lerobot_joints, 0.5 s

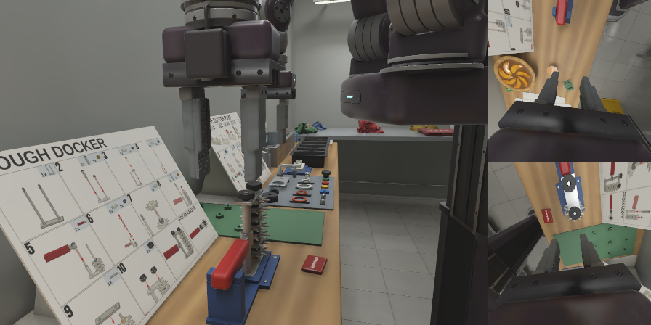R joints -48 18 33 99 1 29 147, 302 83 249, 0 1 -100, 99 -16 0, 40. L joints 42 10 40 99 0 32 41, 313 420 263, 0 0 -100, -99 11 0, 42. Torso joints 884. Base. Camera 246 719 326, 16 -97 -19, -99 -16 -2
{"right_j1.pos": -48.0, "right_j2.pos": 18.4, "right_j3.pos": 32.7, "right_j4.pos": 99.2, "right_j5.pos": 0.7, "right_j6.pos": 29.1, "right_j7.pos": 146.8, "right_grip.pos": 43, "left_j1.pos": 42.5, "left_j2.pos": 9.7, "left_j3.pos": 40.0, "left_j4.pos": 98.8, "left_j5.pos": 0.5, "left_j6.pos": 31.5, "left_j7.pos": 40.6, "left_grip.pos": 45, "t1.pos": 884.2, "forward.pos": 0.0, "left.pos": 0.0, "turn_left.pos": 0.0}

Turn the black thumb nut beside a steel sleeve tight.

{"right_j1.pos": -44.0, "right_j2.pos": 6.7, "right_j3.pos": 34.2, "right_j4.pos": 111.0, "right_j5.pos": 0.3, "right_j6.pos": 28.2, "right_j7.pos": 143.0, "right_grip.pos": 43, "left_j1.pos": 42.6, "left_j2.pos": 9.8, "left_j3.pos": 40.0, "left_j4.pos": 98.7, "left_j5.pos": 0.5, "left_j6.pos": 31.5, "left_j7.pos": 40.6, "left_grip.pos": 45, "t1.pos": 884.1, "forward.pos": 0.0, "left.pos": -0.1, "turn_left.pos": 0.0}
